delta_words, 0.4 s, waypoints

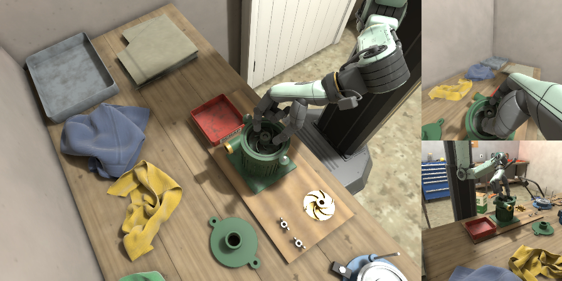R 92 575 328, -40 83 -40, -75 -4 66, 21, tips 19 28 148, 20 84 150, 8 52 90, -14 48 79. Camera 756, -7 88 47, 100 8 0

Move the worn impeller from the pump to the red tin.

R left 1 down 12 away 1 ccw 1 close 9t500506500i501493500m500500500r500500501
